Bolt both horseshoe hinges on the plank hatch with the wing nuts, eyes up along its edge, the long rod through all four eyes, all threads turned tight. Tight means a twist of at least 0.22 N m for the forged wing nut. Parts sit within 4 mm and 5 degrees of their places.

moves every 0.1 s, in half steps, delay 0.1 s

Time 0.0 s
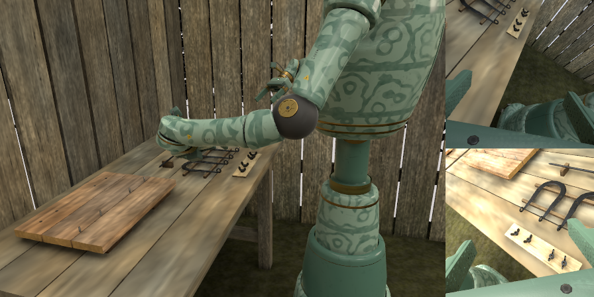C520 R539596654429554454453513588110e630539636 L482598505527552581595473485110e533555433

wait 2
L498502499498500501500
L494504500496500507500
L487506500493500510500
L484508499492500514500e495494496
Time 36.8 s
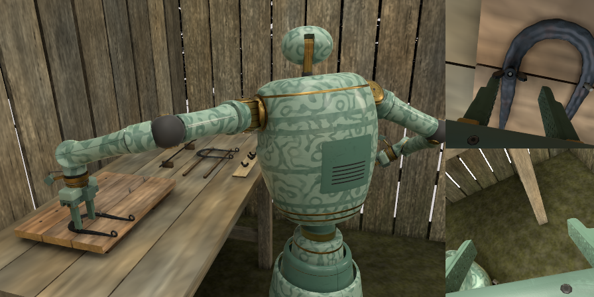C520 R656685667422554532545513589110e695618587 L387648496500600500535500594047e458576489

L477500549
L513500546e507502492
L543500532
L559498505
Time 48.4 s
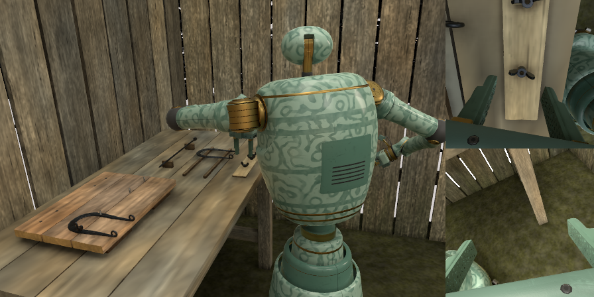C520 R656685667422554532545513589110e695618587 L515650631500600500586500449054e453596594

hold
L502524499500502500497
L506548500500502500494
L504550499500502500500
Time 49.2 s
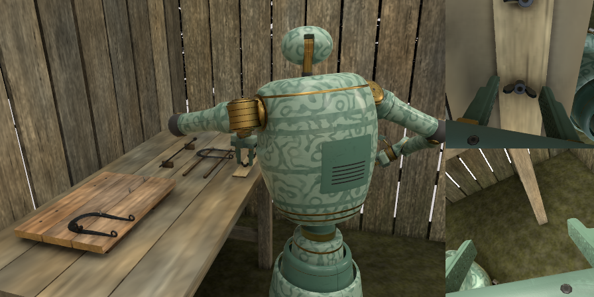C520 R656685667422554532545513589110e695618587 L516661631500600500585500448048e454602594

hold
hold
L501500498500500500479
hold
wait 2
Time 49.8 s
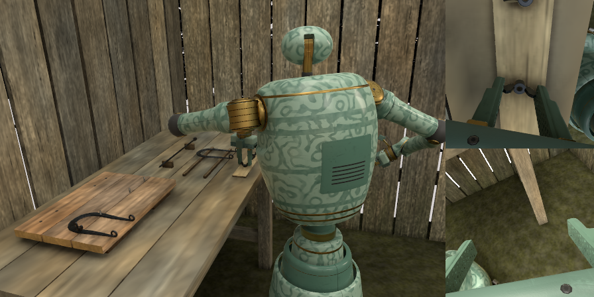C520 R656685667422554532545513589110e695618587 L516661631500600500585500448037e454602594

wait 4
L500494500
L498474499
L494452498500498500500
L477438493502486499500
L455432489504472499500
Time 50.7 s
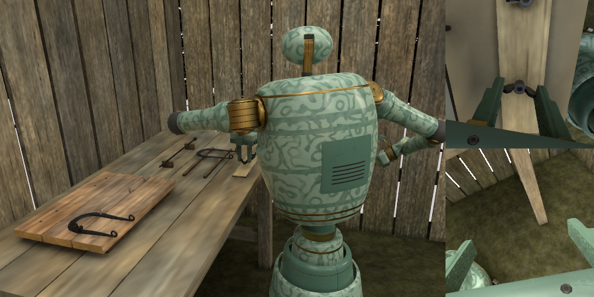C520 R656685667422554532545513589110e695618587 L515654631500600500586500449037e452598592

L432430484507460498500
L416436481509452497500
L405448484516446494500
L397456488519444493500
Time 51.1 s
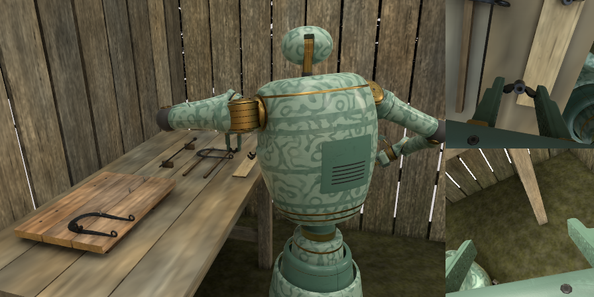C520 R656685667422554532545513589110e695618587 L500640628502600507598500478037e440592575

L393466488520444496500
L390472490521446498500
L390478485521448498500
L392482478520448498500
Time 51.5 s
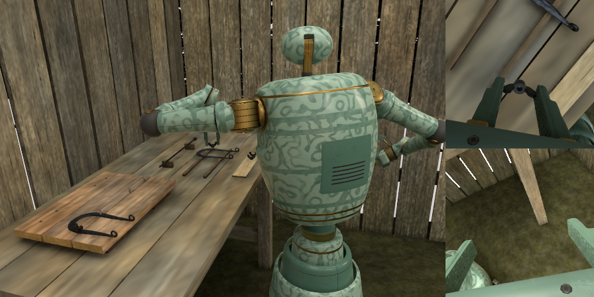C520 R656685667422554532545513589110e695618587 L476632625499597524598496519037e434589551

L394486464517448499500
L398488450515450500500
L404490437511452499500
L409492429509450498500
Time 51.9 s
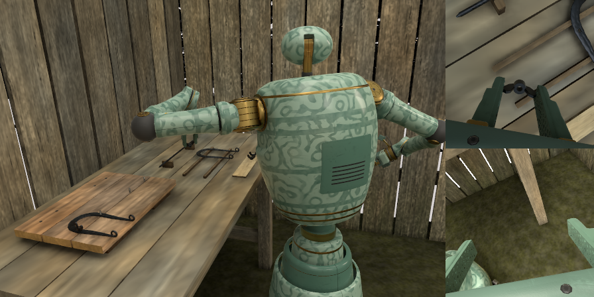C520 R656685667422554532545513589110e695618587 L456630618491594533587491549037e435585532

L415494422505450497500
L421496416503450497500
L430500408501450496500
L438502402502450494500e549472421
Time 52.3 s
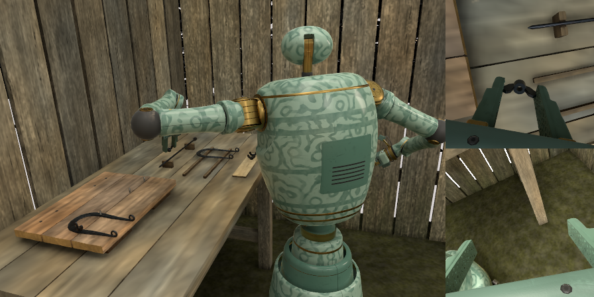C520 R656685667422554532545513589110e695618587 L437629601481593532562486577037e442576511

L439502398502448492500e552482424
L441502399500446492500
L440504400495446488500
L438506402494446486500
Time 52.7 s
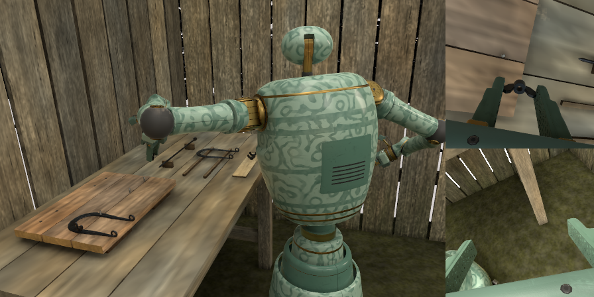C520 R656685667422554532545513589110e695618587 L424629580475593526528482594037e452571495

L440506402493448483500
L440506402493450481500
L441506399492448479500e511494491
L443506397492448479500
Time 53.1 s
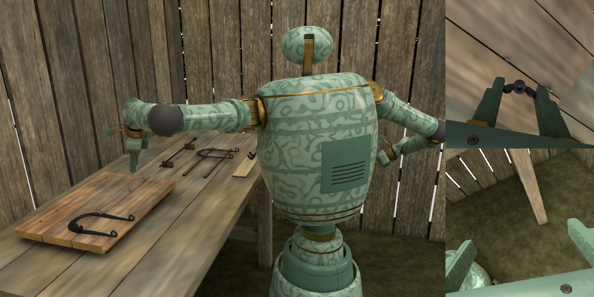C520 R656685667422554532545513589110e695618587 L411631558480597512488485598037e458568489

L449504399494446479500
L454504398493448481500
L457504399494450486500
L462506405497452489500e498506499
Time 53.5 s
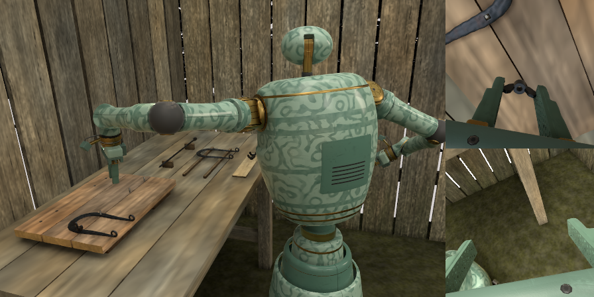C520 R656685667422554532545513589110e695618587 L399632533495600502445495583037e459566489

L470512420498460493500
L477518439497470495500
L487528467497482497500
L497532491
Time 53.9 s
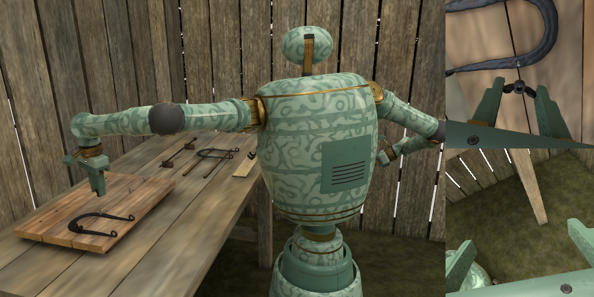C520 R656685667422554532545513589110e695618587 L393635518500600501425499566037e459568489

L500520500
hold
hold
hold
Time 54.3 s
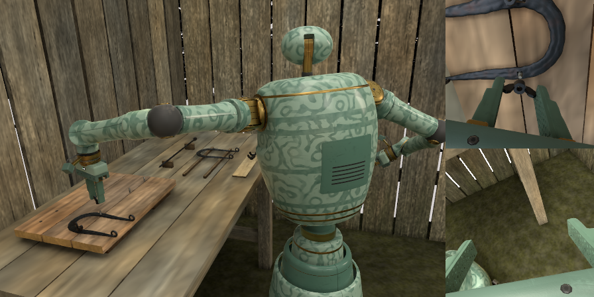C520 R656685667422554532545513589110e695618587 L393639517500600500423500564037e458569490

L500500500
L502502501
L501506502502500501500
L501510502
L499510502
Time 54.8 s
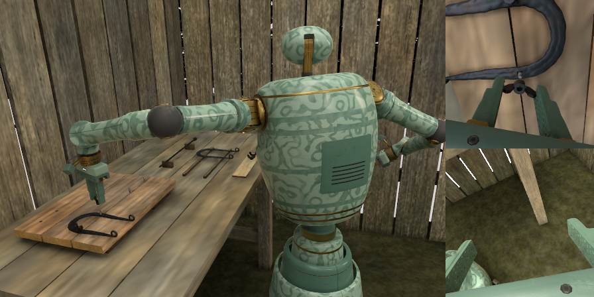C520 R656685667422554532545513589110e695618587 L393640518500600501423500564037e458570489

L499510502
L500510500
L501510498
L501510498
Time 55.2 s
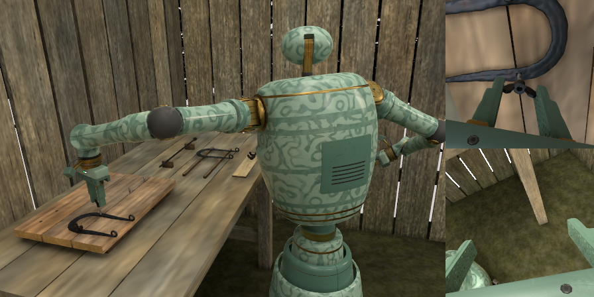C520 R656685667422554532545513589110e695618587 L393642518500600501423500564037e458571490

L500512500
L500512500
L500510500
L500510500
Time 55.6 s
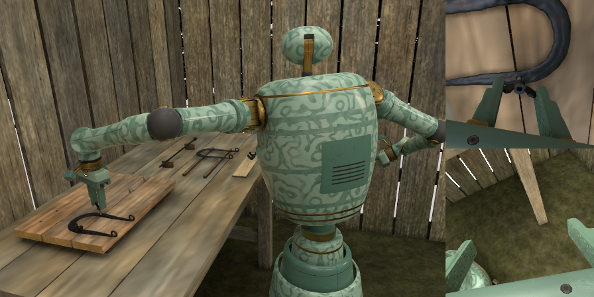C520 R656685667422554532545513589110e695618587 L393645518500600500423500564037e457572490

L500510500
L500510500
L500510500
L502510501
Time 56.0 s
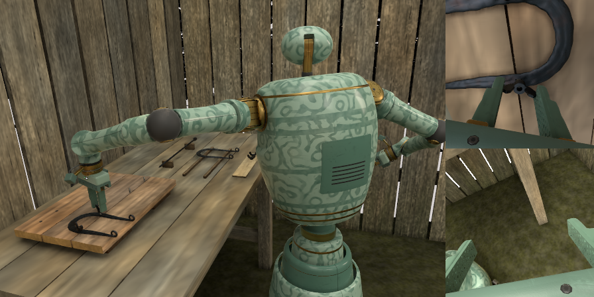C520 R656685667422554532545513589110e695618587 L393648518500600500423500564037e457573490

L500508500
hold
hold
L500504500500542500500e501506498
L500506500500586500500
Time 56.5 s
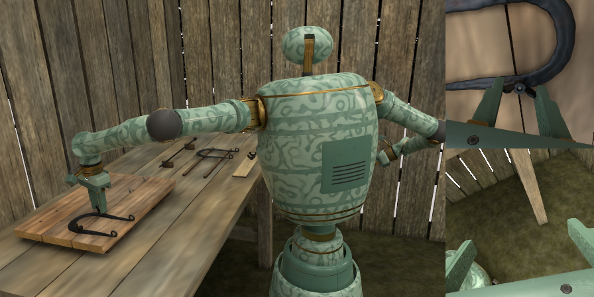C520 R656685667422554532545513589110e695618587 L393648518500600500425500567037e457573490

L500506500502606501500
L500504500502610501500
L500504500502614501500e499496502
L500504500502612501500
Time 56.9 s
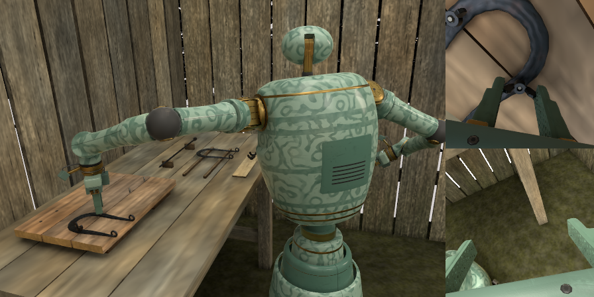C520 R656685667422554532545513589110e695618587 L393648518500600500483500599037e456571491

L500504500502612501500
L500506500502606499511e499498502
L500506500502568499500
L500504500
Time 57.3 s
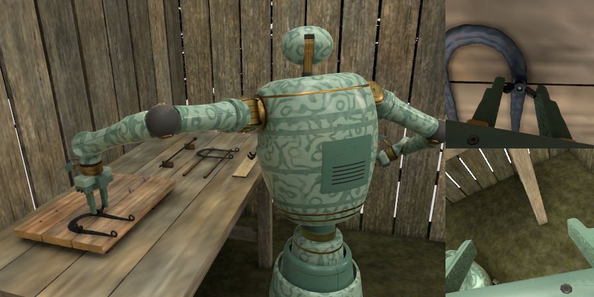C520 R656685667422554532545513589110e695618587 L393649518501600500565500576048e456571491

L500498500500504500500
L499496502
L491496510
L483496516
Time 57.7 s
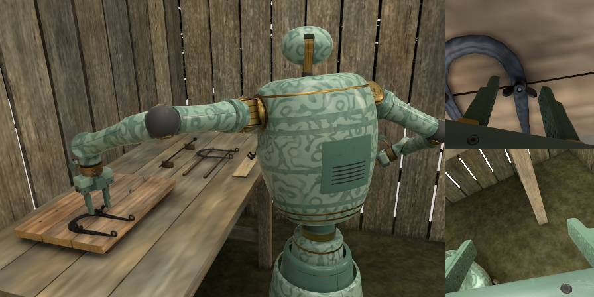C520 R656685667422554532545513589110e695618587 L392649518501600500568500573048e455571492

L486498512
hold
hold
hold
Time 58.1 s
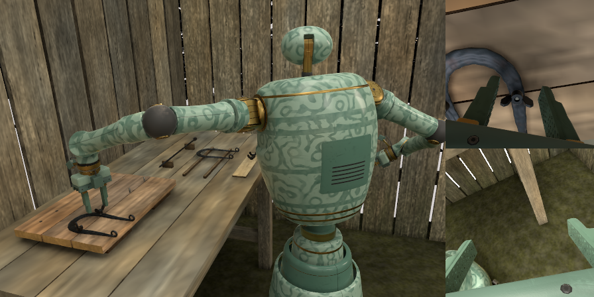C520 R656685667422554532545513589110e695618587 L390648520501600500568499573048e454571494

L504494520
L509492538499500502500
L527494544
L546498535e518496481
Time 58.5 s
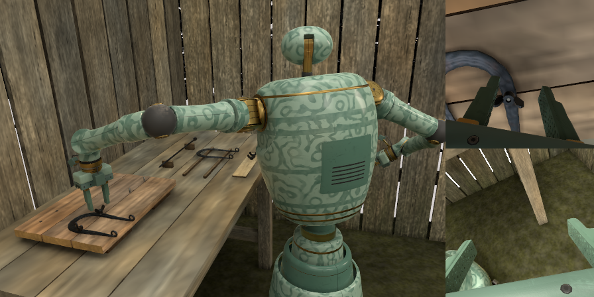C520 R656685667422554532545513589110e695618587 L391647524500600500568500573048e453570494

L557498505
L558500476
L540500451
L515500444
